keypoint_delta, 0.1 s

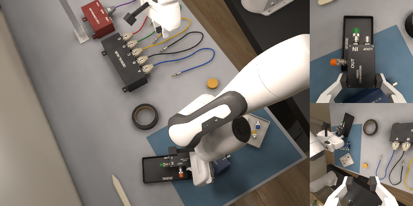R -74 774 595, 3 88 -48, -48 43 76, 30. L -12 1025 259, -51 86 -4, -8 0 100, 48. Camera 1096, -11 90 41, 99 12 0

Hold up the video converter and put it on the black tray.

R500500500 L492505501502500490499500510
